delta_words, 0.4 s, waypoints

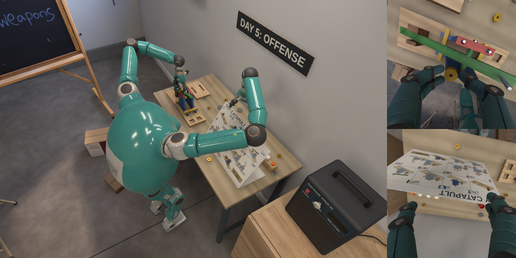R 254 866 887, -1 100 0, -64 0 77, 126, tips 0 -75 146, 12 74 147, -12 74 147. L -97 1026 1269, -1 100 2, 71 2 -71, 25, tips 0 21 145, 12 -21 147, -12 -20 146. Base. Camera 1204, 0 75 66, 100 1 0

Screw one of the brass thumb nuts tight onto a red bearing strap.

R right 0m500500500 L up 1 away 2 tipnear 1 ccw 55 open 1t500501500i500500500m500500500 B500500500
